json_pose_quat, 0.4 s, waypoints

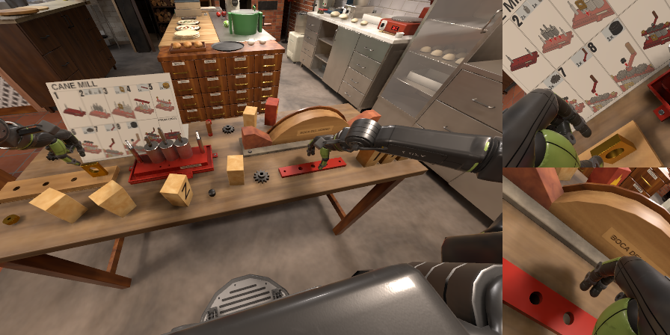R 474 -364 851, 0 0 -100, 100 -1 0, 60, tips 15 9 124, 24 84 125, 6 84 125, -10 41 66, -22 39 60. L 606 445 921, 1 1 -100, -100 1 -1, 14, tips 15 -27 124, 15 -67 125, 6 -44 74, -10 -40 66, -22 -39 59. Base. Camera 98 -18 1318, 64 -15 -76, -23 -97 0
{"right": {"position": [0.474, -0.364, 0.851], "rotation": [0.001, -0.710, -0.704, 0.001], "gripper": 0.060, "thumb": [0.015, 0.009, 0.124], "index": [0.024, 0.084, 0.125], "middle": [0.006, 0.084, 0.125], "ring": [-0.010, 0.041, 0.066], "little": [-0.022, 0.039, 0.060]}, "left": {"position": [0.606, 0.445, 0.921], "rotation": [0.009, -0.703, 0.711, 0.000], "gripper": 0.014, "thumb": [0.015, -0.027, 0.124], "index": [0.015, -0.067, 0.125], "middle": [0.006, -0.044, 0.074], "ring": [-0.010, -0.040, 0.066], "little": [-0.022, -0.039, 0.059]}, "base": [0.000, 0.000, 0.000]}

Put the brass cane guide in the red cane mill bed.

{"right": {"position": [0.472, -0.364, 0.813], "rotation": [0.002, -0.710, -0.704, 0.000], "little": [-0.021, 0.039, 0.059]}, "left": {"position": [0.609, 0.441, 0.882], "little": [-0.021, -0.039, 0.059]}}
